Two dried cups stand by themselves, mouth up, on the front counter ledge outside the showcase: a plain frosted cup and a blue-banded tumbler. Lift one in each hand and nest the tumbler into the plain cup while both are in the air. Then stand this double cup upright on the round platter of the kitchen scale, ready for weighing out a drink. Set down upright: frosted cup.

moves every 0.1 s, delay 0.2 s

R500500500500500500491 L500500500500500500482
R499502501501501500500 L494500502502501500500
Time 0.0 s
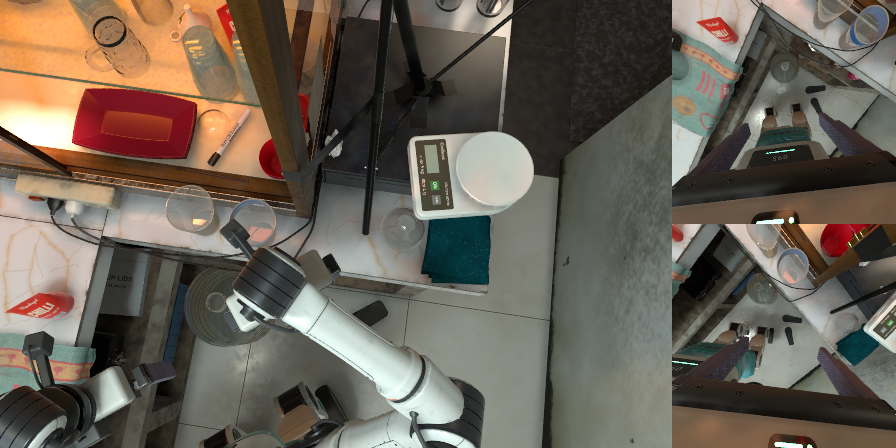C578 R481703263500600500587500550128e534671223 L420703227500600500587500550128e385663166

R497504503503502500500e503503502 L484501506504503499500
R494507506506504501500e506506504 L471501511507505499500
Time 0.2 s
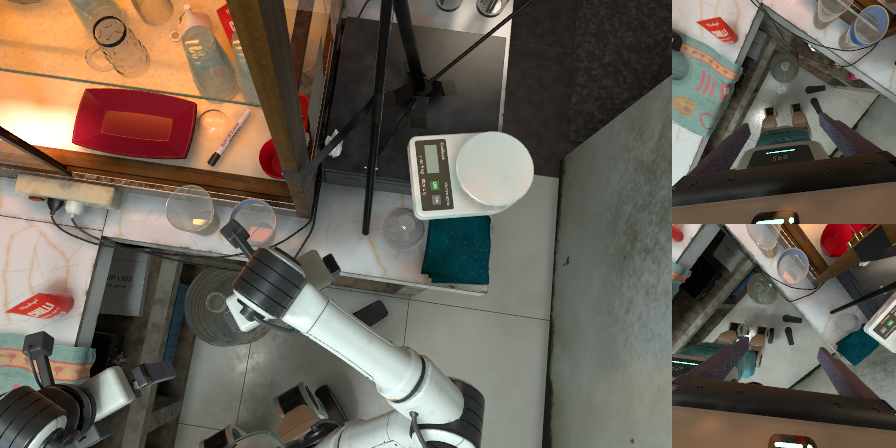C578 R480704263500600501587500549128e534671223 L419703227500600501587500549128e384662166

R491511508508505502500e507506503 L460502516510507498500
R490513510509506502500 L456504519513508498500
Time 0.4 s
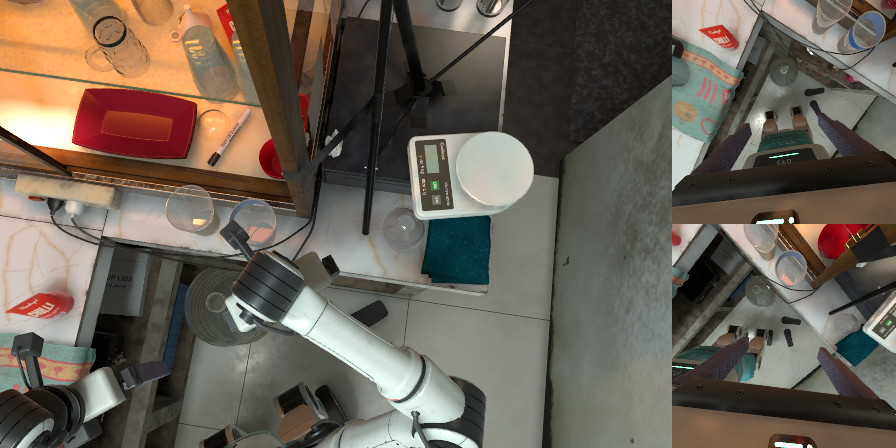C578 R479705264499600505588498547119e535673224 L413703229501600506589496546110e379663164

R489514511510507502500 L455507522515509498500e452511486
R489515511511508502500 L459509524516510499500e453515488
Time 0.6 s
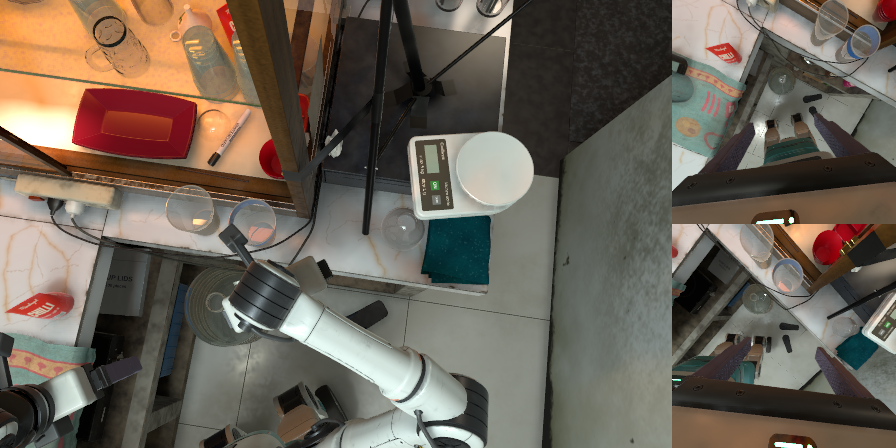C578 R477708266499599512590496543119e536674224 L403704234504599515591490540110e370664160

R489516512512508502500 L465511526516511499500e460515488
R489515512512508502500e505504502 L473512527515511499500e467515489
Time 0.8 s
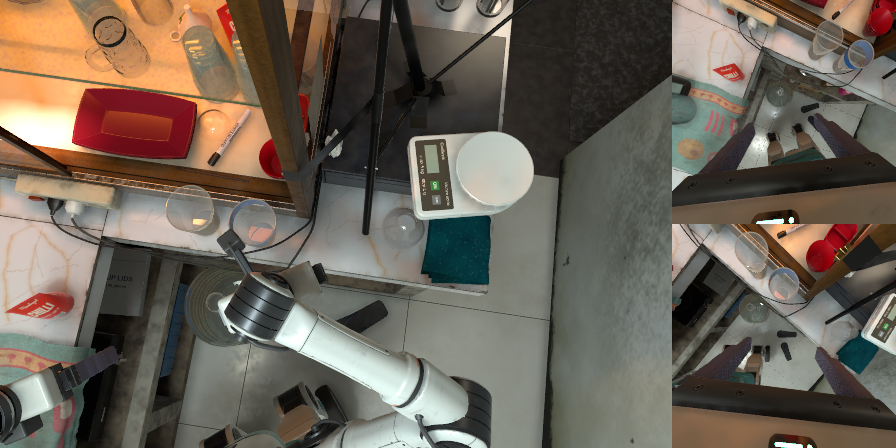C578 R475711269498598520593494537119e537674222 L394706239506596527594485531110e359667157

R489515512512507502500e503504506 L479514527515510499500
R489515512511507502500e502503504 L485517528515510499500
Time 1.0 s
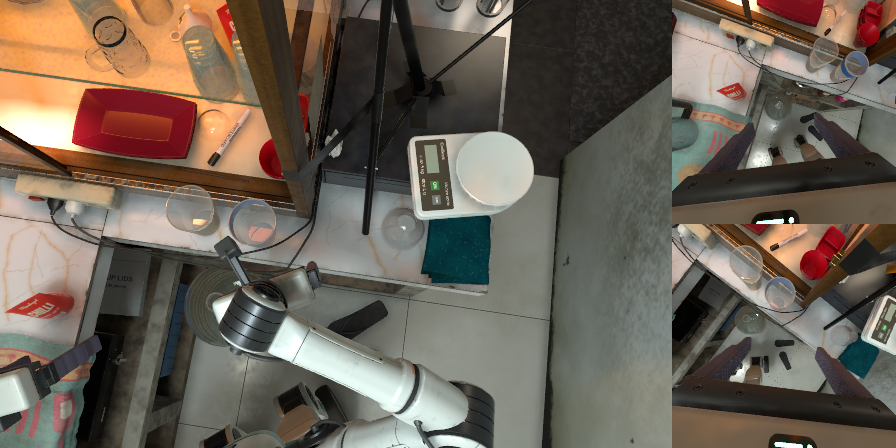C578 R472715271499596529595492530119e538674222 L388709245510592537596481521110e351670155

R489514511511508502500e500502505 L490519528516511500500
R489514511511508502500e499503508 L496520529516511500500
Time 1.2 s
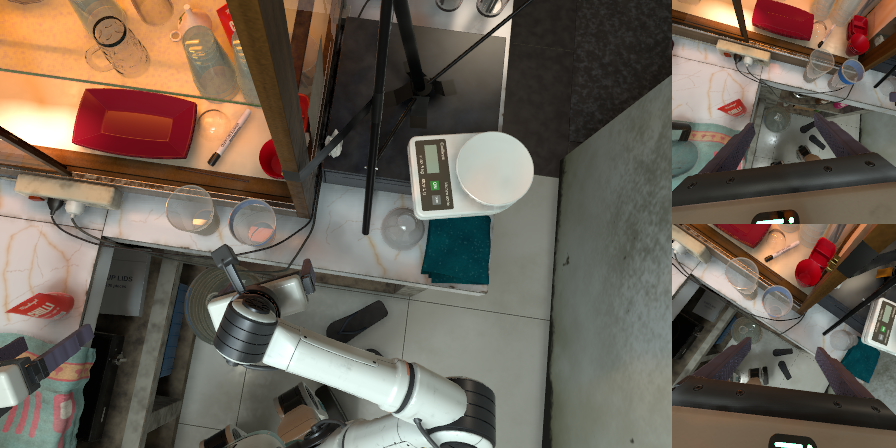C578 R470718274499593537597491524119e538675223 L384713251514588546597478511110e345674154

R489515512512507502500e497502510 L501522530515510500500
R490515512512507502500e495501510 L507524531515510500500
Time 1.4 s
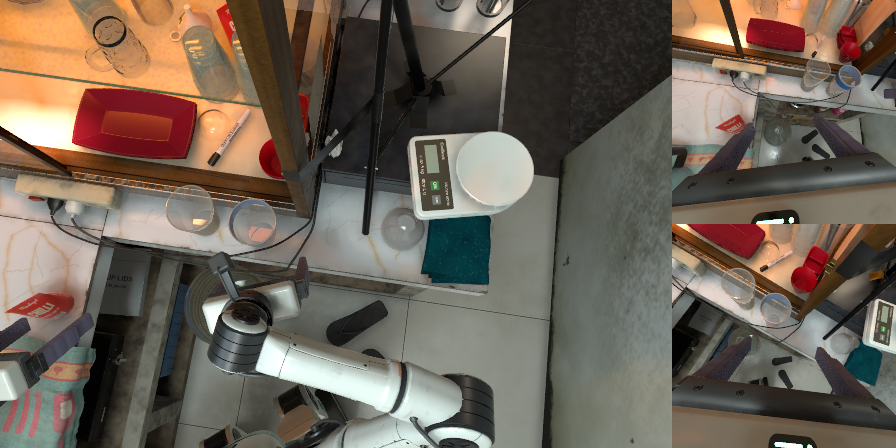C578 R467721276501589545598491517119e538675225 L383717257519581555598478500110e340678153

R490515512511508502500e492500510 L512525530515511500500
R490514511511508502500e489499511 L516527530515511500500
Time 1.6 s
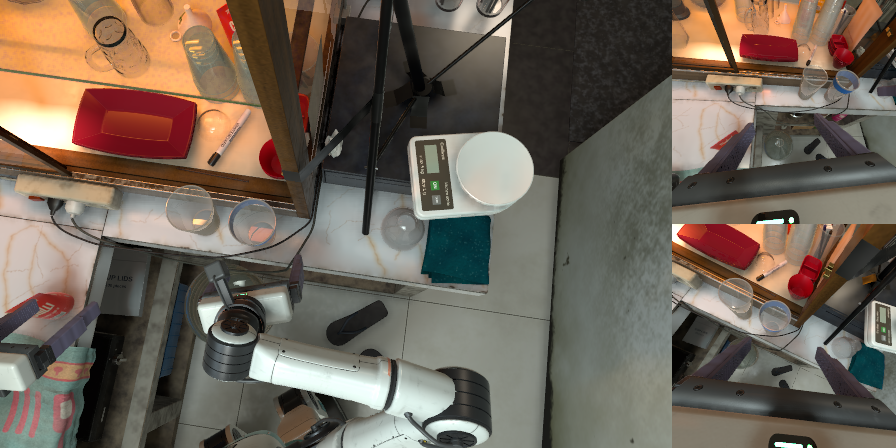C578 R465725279502585553599491511119e537675227 L385723264523575562597479490110e337682155

R489514511512507502500e487498512 L520528532516511500500
R490514511512507502500e484497513 L526529532516511501500
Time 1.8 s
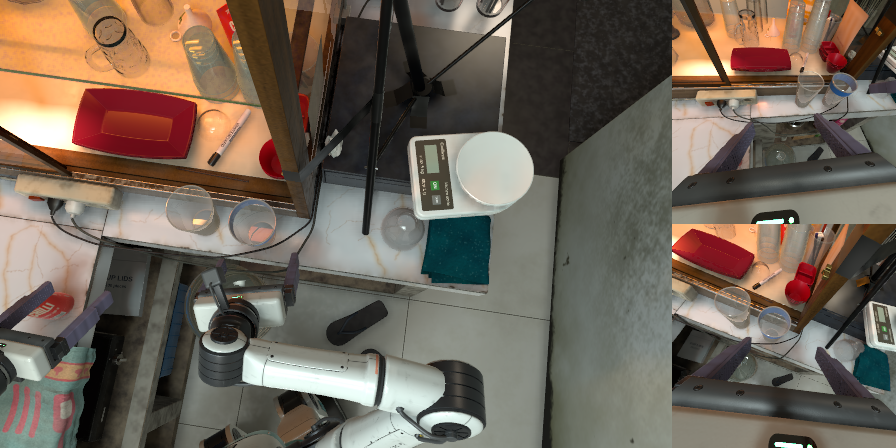C578 R463728282505580560600491504119e534675229 L388728271529568568596480479110e335686158

R490514511511508502500e480496514 L530530531515510501500
R491512510510507502500e479497514 L529527527513509500500
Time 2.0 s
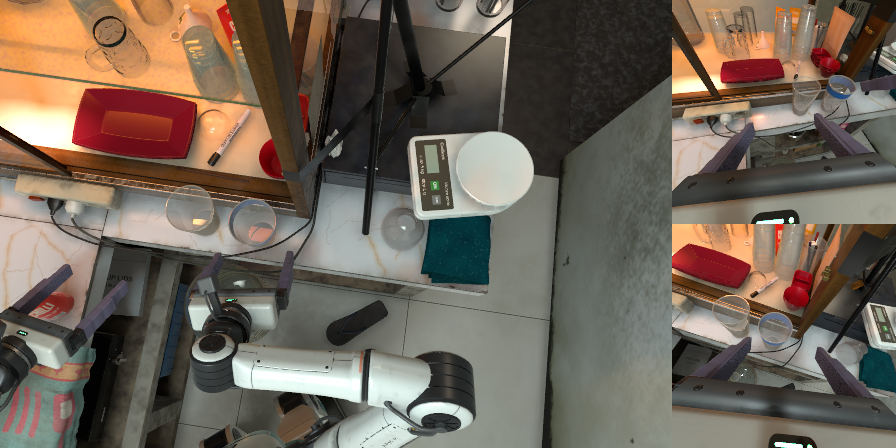C578 R461731284507574567600492498119e530674232 L393735278534559573594484469110e334689163

R493510508508506502500e482499512 L525523522510507500500e510506526
R494509506507505502500e484500511 L522520519509506501500e509509524
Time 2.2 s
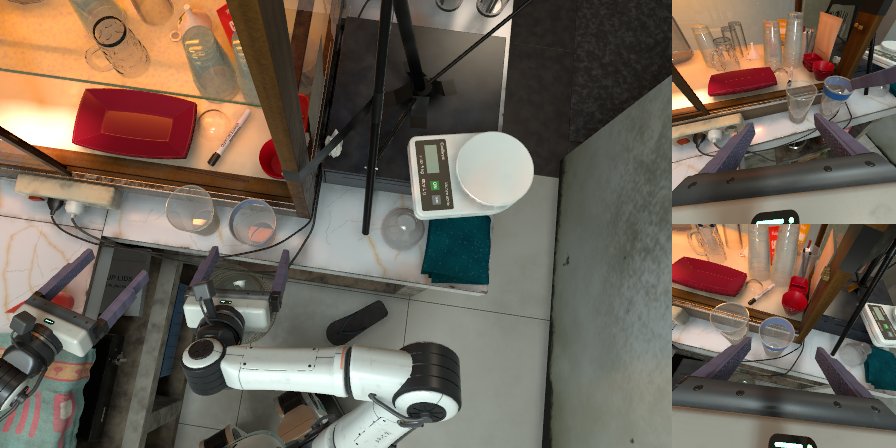C578 R458734286510568572599494491119e525673235 L400741284539552576591488461110e336691169

R494508506507504501500e482500511 L524520518509507501500e501524526
R494508507507505501500e481503515 L526521519509507501500
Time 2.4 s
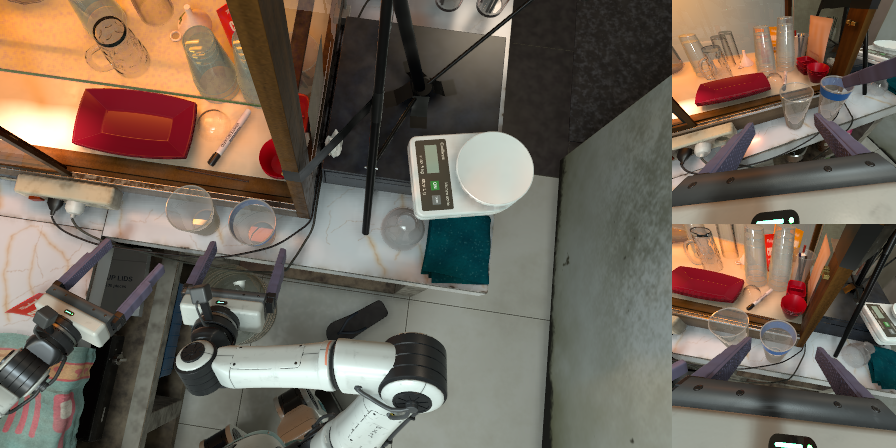C578 R457736288512565575599496487119e521673238 L405746288543547577589492456110e338693175

R493508506507505501500e482506519 L524520520509506501500
R495507505506503501500e486509518 L518516516508504501500
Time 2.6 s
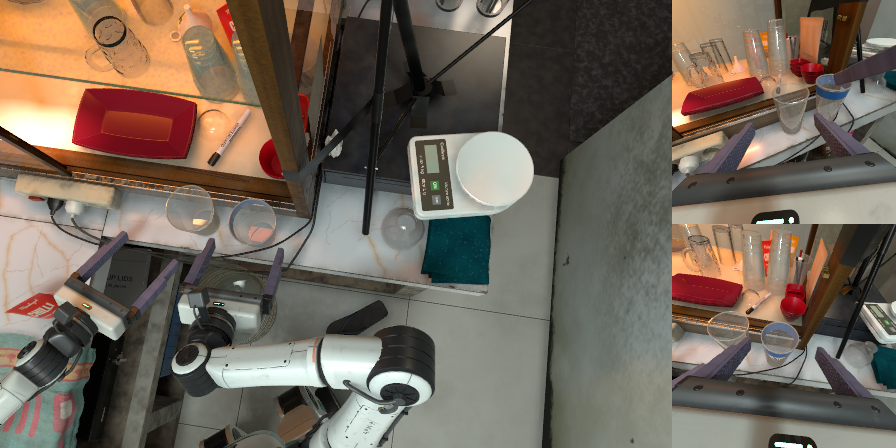C578 R456737289515560578599498483119e517674241 L411750292547543577586495450110e337701181

R498504503504502501500e492509514 L514510510505503500500
R500502501e497505508 L507504505503501500500
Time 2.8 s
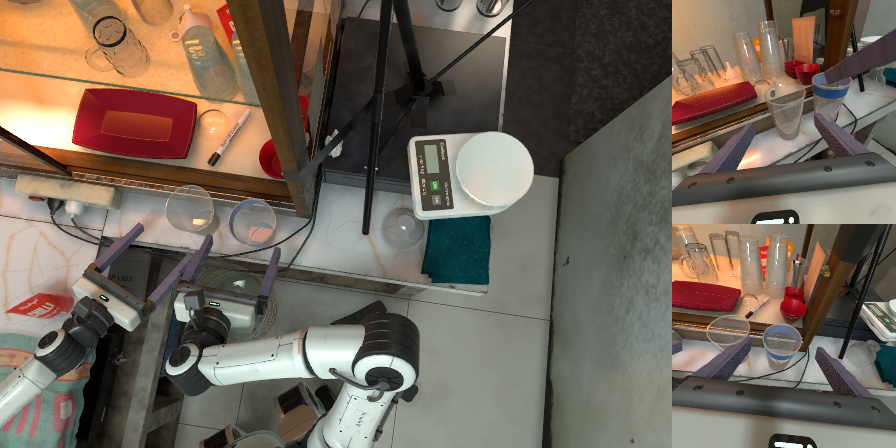C578 R454739290516557581598499480119e514675245 L415754296549538578585499447110e336712186

hold
L499500500500500500500
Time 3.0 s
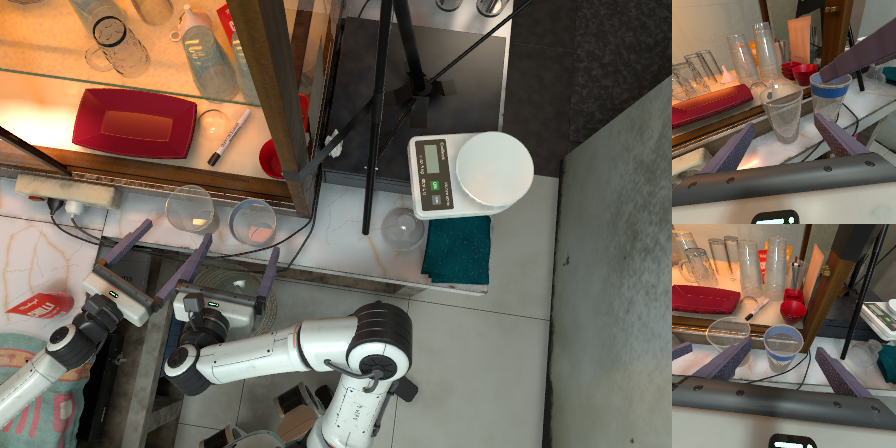C578 R454739291517556581598500479119e513677247 L417755297550537578584500446110e336715188

hold
R500500500
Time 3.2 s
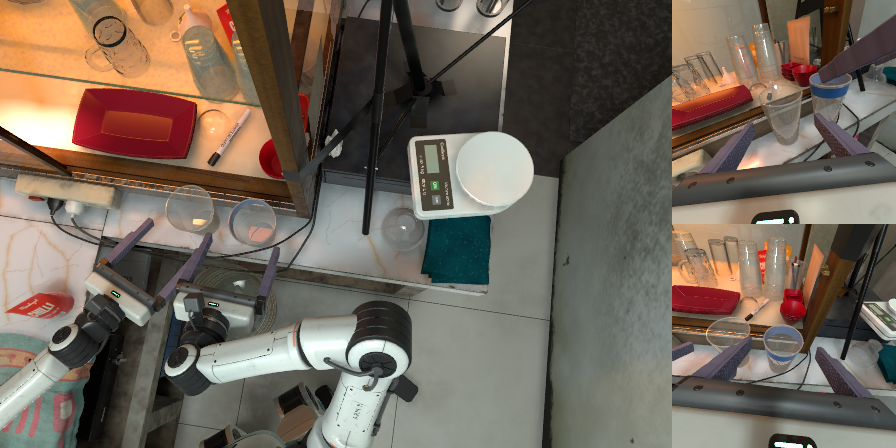C578 R454739291517556581598500479119e513677247 L417755297550536578584500446110e336715188

R500501502 L501501502
R501505507e502510510 L505504508
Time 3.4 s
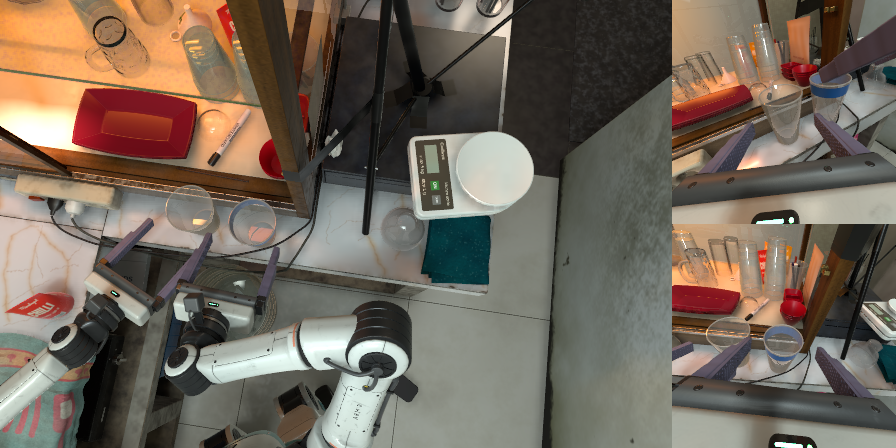C578 R454740291517556581598500479119e513677247 L417756297550537578584500446110e336715188

R504510514e505517516 L510507515
R505515521e506517515 L515511523
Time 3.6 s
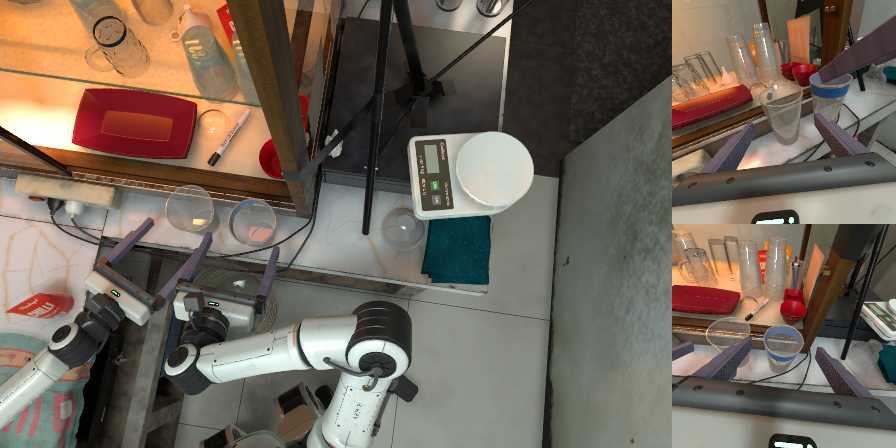C578 R454740292517556581598500479119e513678249 L418756298550537578584500446110e337716189

R506516524e506514511 L516513526
R505515521e505511508 L515512524
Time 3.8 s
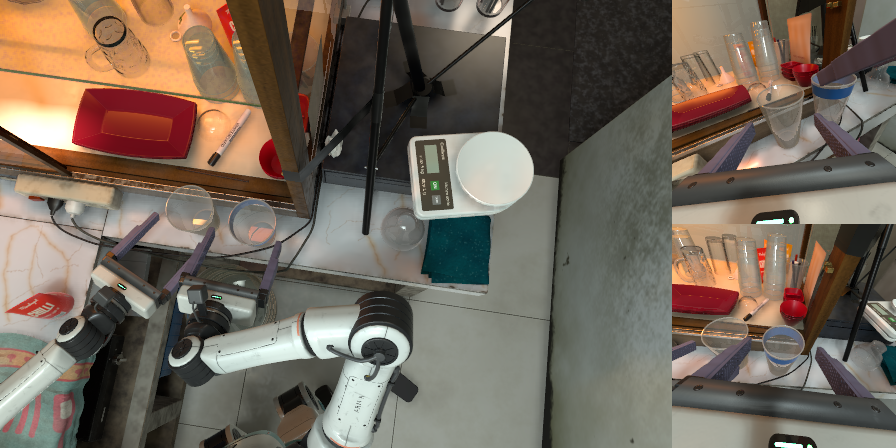C578 R456743296517556581598500479119e515682252 L421758303551537578584500446110e341717194

R504512517500500500482e504509506 L512509520500500500481
R503509514e503507505 L509507515
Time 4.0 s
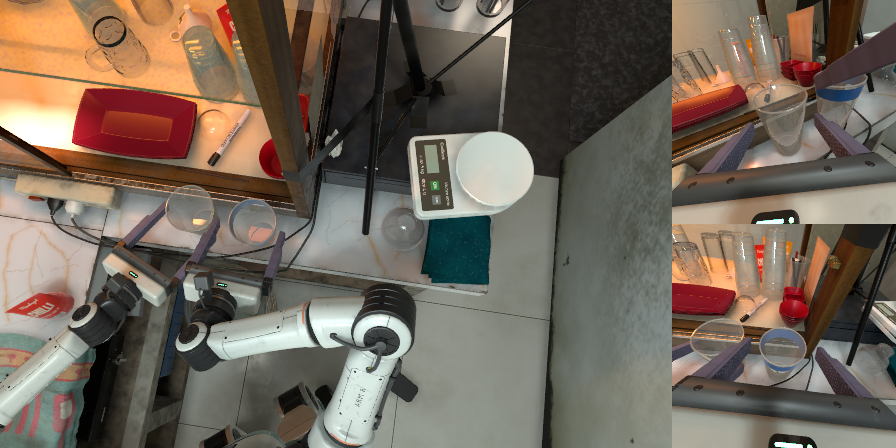C578 R457747301517556581598500479119e516685254 L425761309551537578584500446110e346718198

R502507510e502505504 L507504511
Re501503502
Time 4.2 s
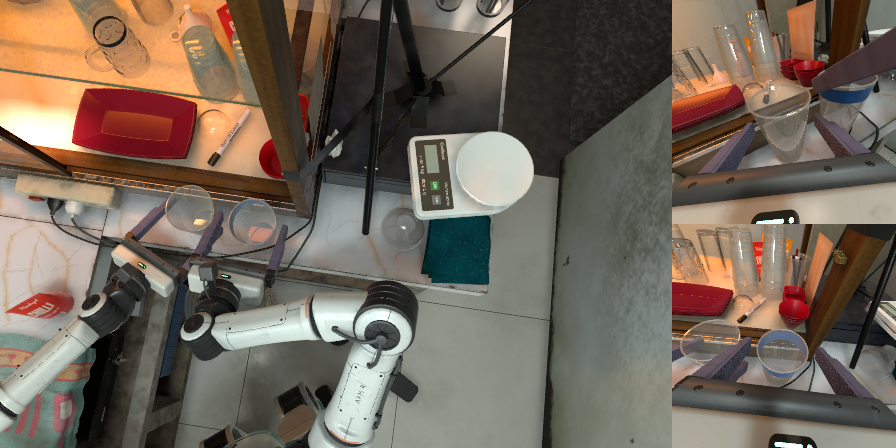C578 R458749304517556581598500479119e516686255 L427763312551537578584500446110e350718201

R500501501
L500500500
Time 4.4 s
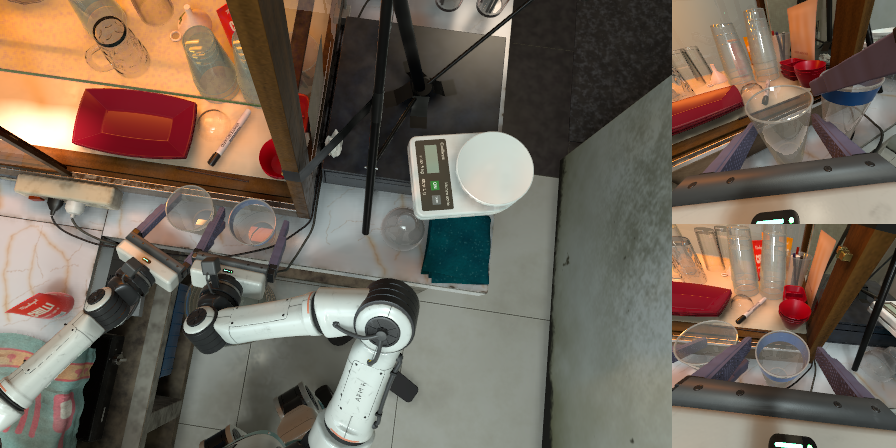C578 R458750306517556581598500479102e517687256 L428763314551537578584500446091e351719202

hold
hold
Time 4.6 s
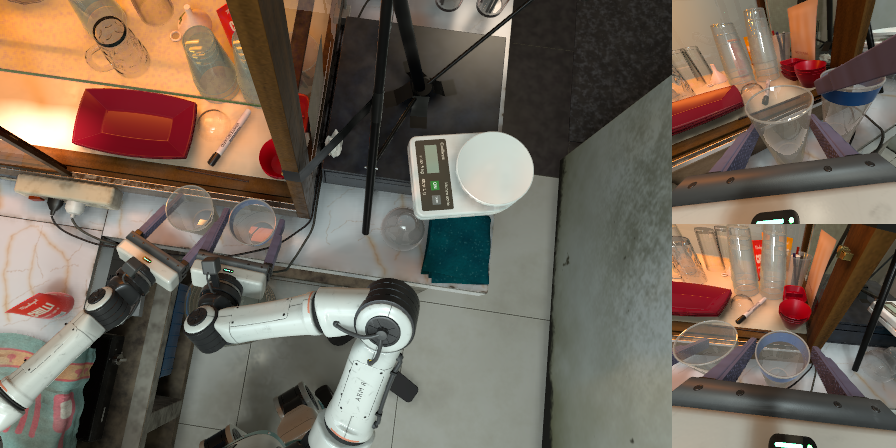C578 R458750306517556581598500479101e517687256 L428763314551537578584500446091e351719202

hold
R500500500500500500497 L500500499500500500497
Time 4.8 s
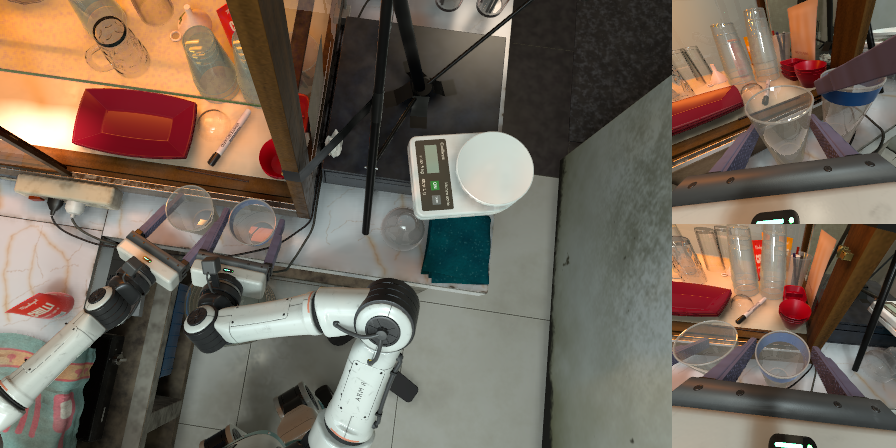C578 R458750306517556581598500479101e517687256 L428763314551537578584500446091e351719202

R500500500500500500496
L500500500
L500500500500500500497
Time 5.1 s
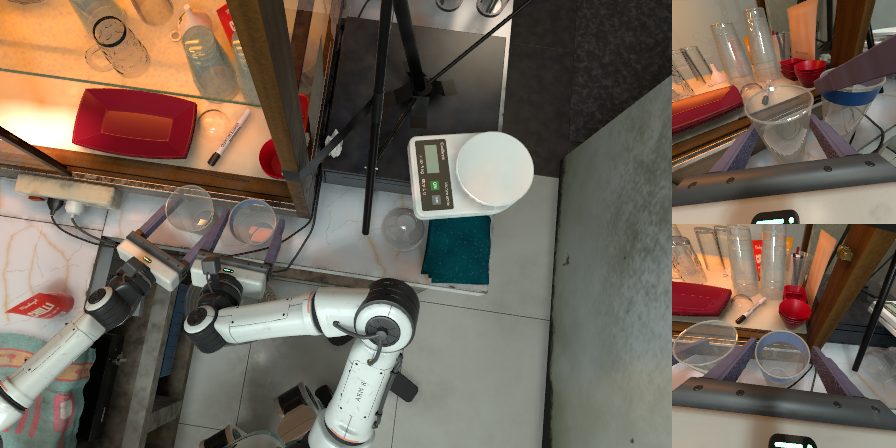C578 R458750306517556581598500479101e517687256 L428763314551537578584500446088e351719202

R500500500500500500497
L500500500500500500497
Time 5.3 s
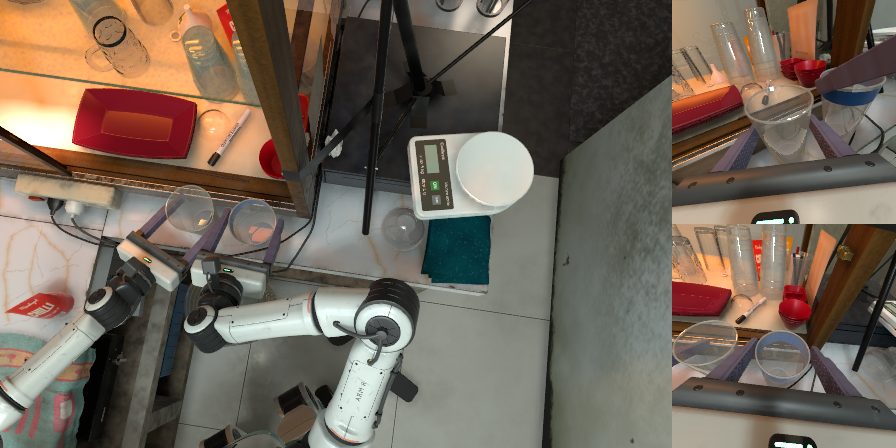C578 R458750306517556581598500479097e517687256 L428763314551537578584500446085e351719202

R500500500500500500497
hold
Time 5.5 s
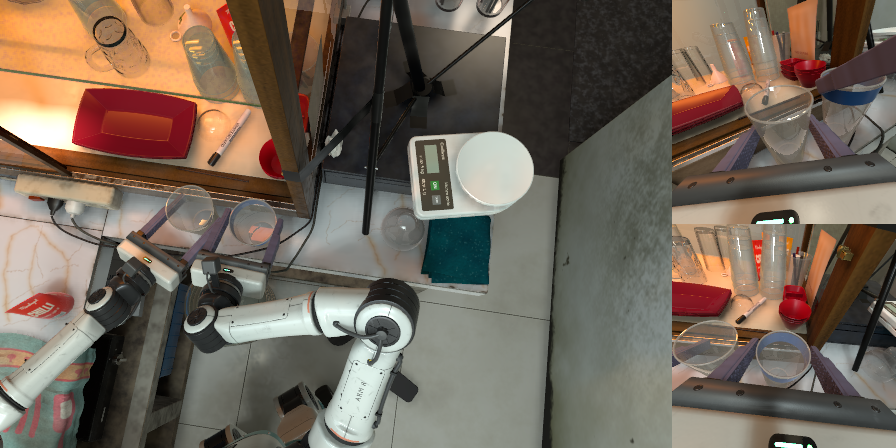C578 R458750306517556581598500479094e517687256 L428763314551537578584500446083e351719202

R500497499 L500499500500500500497
R500489497 L500495499
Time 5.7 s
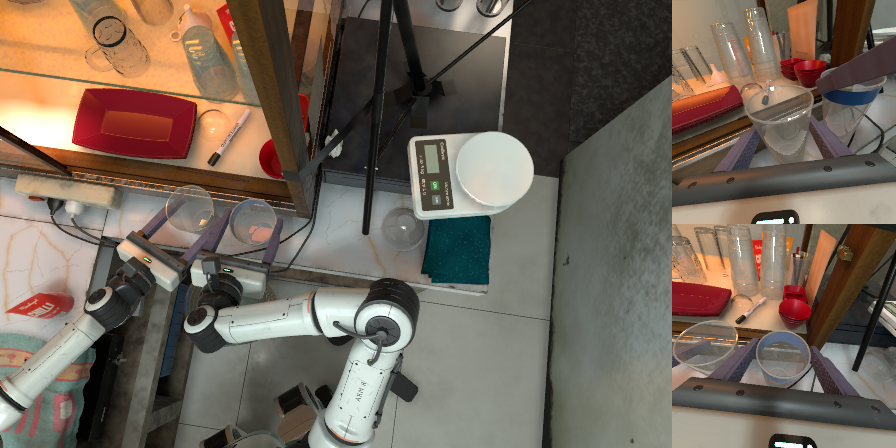C578 R458750306517556581598500479093e517687256 L428763314551537578584500446083e351719202

R500479495500499500500 L500490497
R500468493500498500500 L501485495
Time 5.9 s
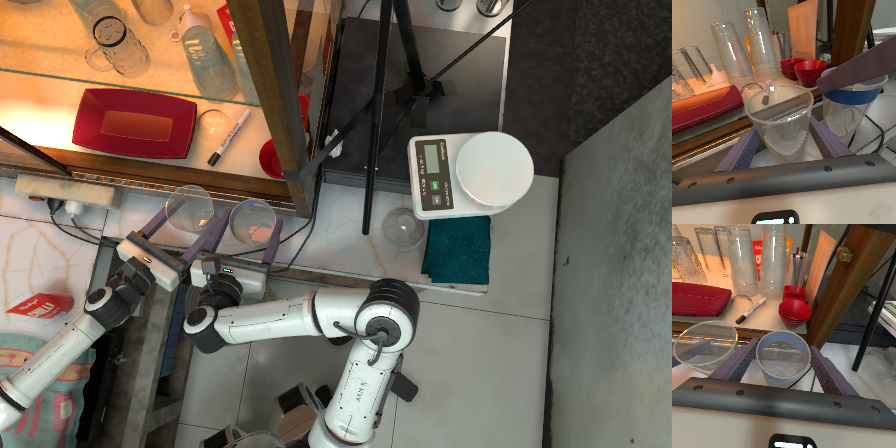C578 R458748305517556581598500479093e517686255 L428763313551537578584500446082e351718202

R501459492500496500500e518493485 L502482494501501500500
R504454492500493500500e527498484 L504479492500503500500
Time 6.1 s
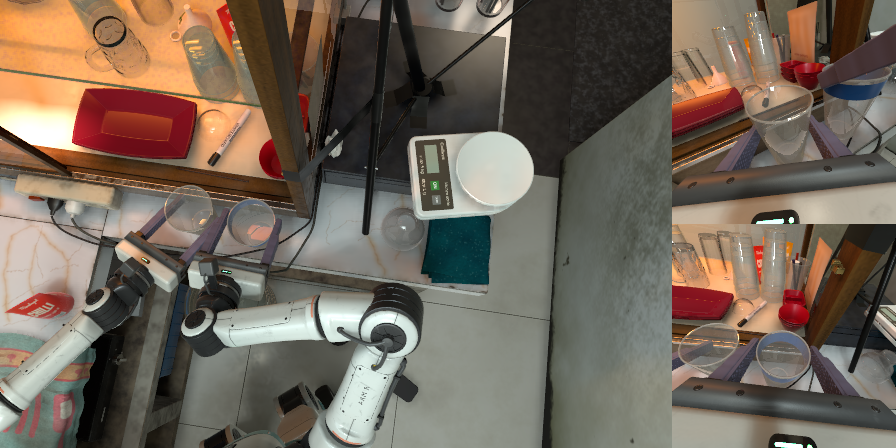C578 R458741304516556581598500481093e520684252 L428760312551537578584500446082e351715201

R506451493500490500500e532502483 L508477490500504500500
R508449493501488500500e532504483 L515476488500506500500
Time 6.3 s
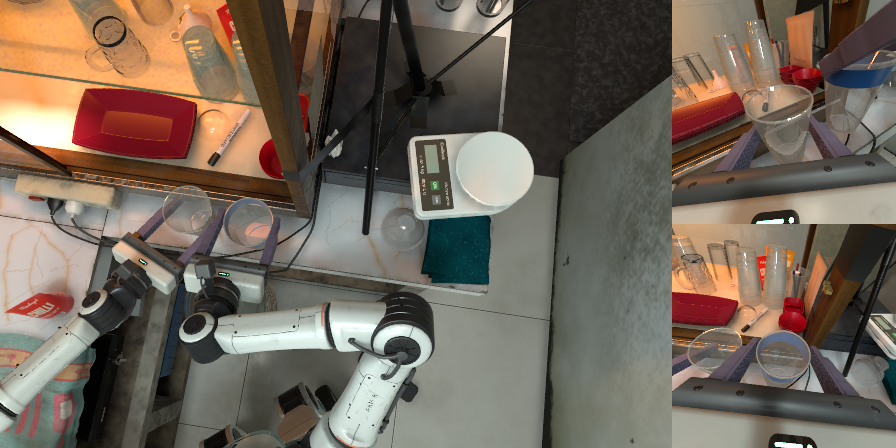C578 R458731302512556582599500486093e525684249 L428755311552537577583500444082e352709200

R507449493501488500500e529506485 L518480486500508500500
R508450494500488500500e524507487 L519480486500509501500
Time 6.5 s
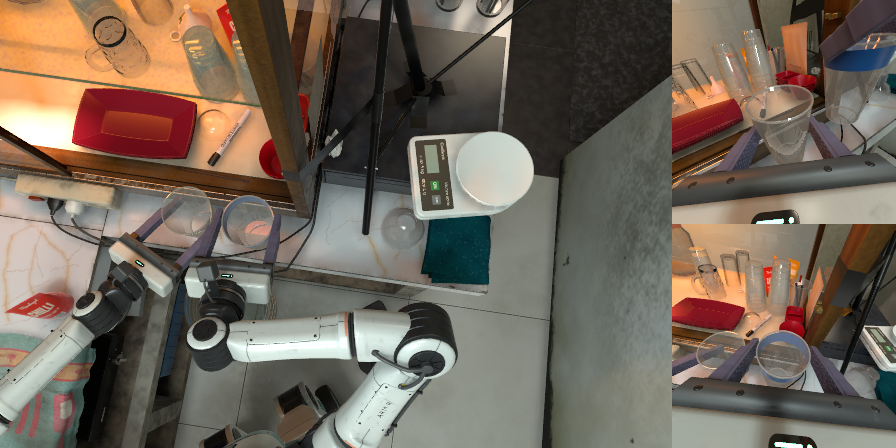C578 R460720300504556583600500495093e532685245 L432750308556536575580500440082e357700198

R507450494500487500500e519507489 L521483485500510501500
R505450493501486500500e514504490 L522482485500510500500
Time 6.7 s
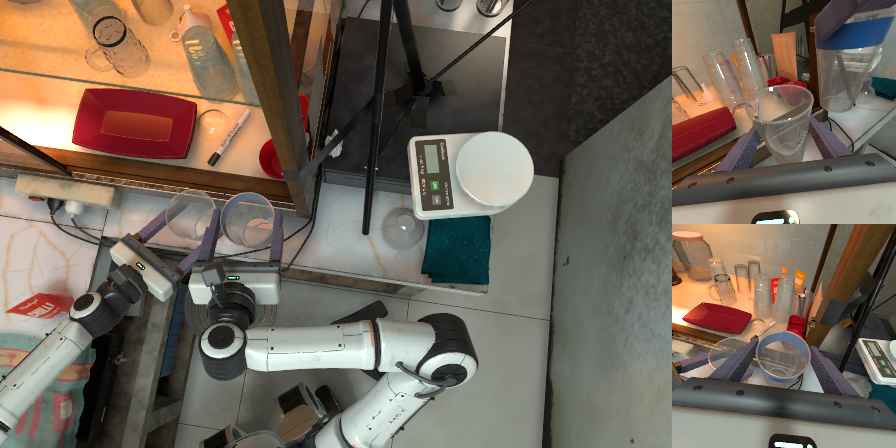C578 R462709299496556583600500504093e538686242 L436746305560536571576500435082e364691196

R498453493501486500500e507500493 L522483485500510500500
R486460494501485500500 L520484486500510500500
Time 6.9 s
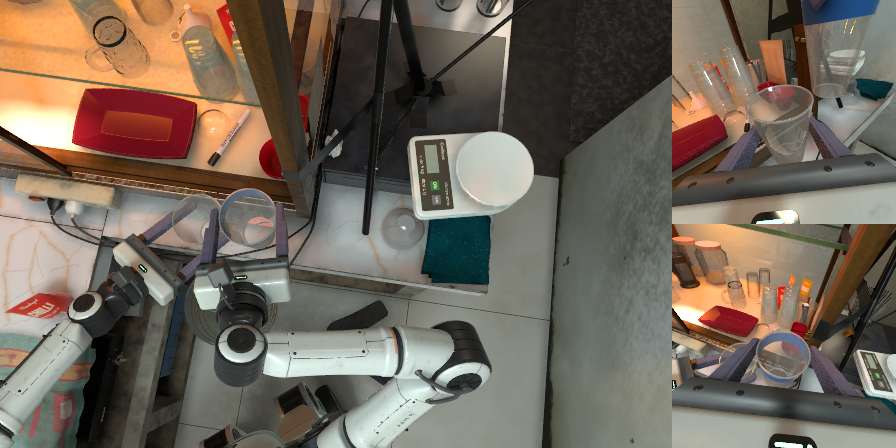C578 R463698297487556582599501515093e541687240 L441742302566536566571500429082e369686194

R476469496501483499500 L517486488500508500500e509494497
R470478497500484499500 L515488490500507500500e503498499
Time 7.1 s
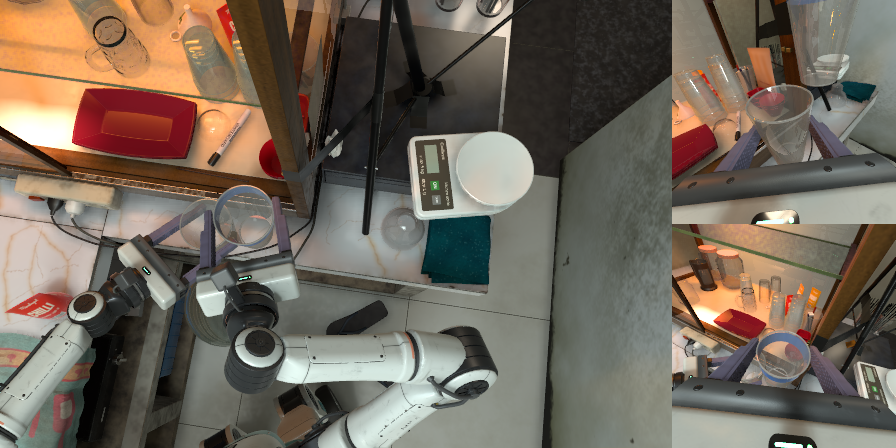C578 R460689296478556580596501526093e541687239 L445738298570537561565500424082e372684193

R470484497500486500500 L512490492500506500500e502499500
R476490498501489501500 L508493494500504500500e501499500
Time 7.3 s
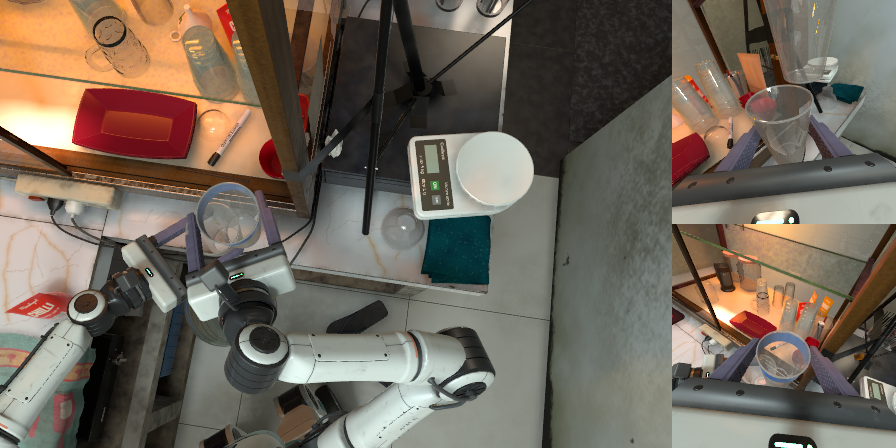C578 R454684295468556576592500538093e539685239 L449736296573537557561500421082e373683193

R485494499501493501500 L506495496500503500500
R493497500500497500500
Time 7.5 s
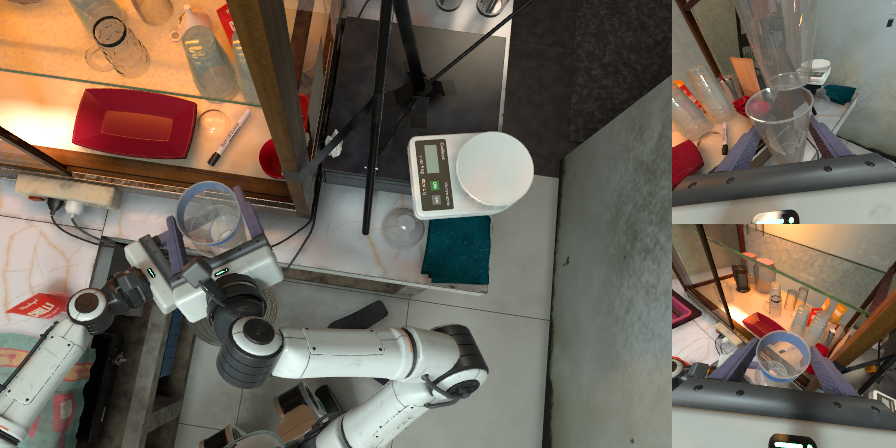C578 R448681295462556573589500546093e537684240 L450734295575537555559500419082e374683193

hold
hold
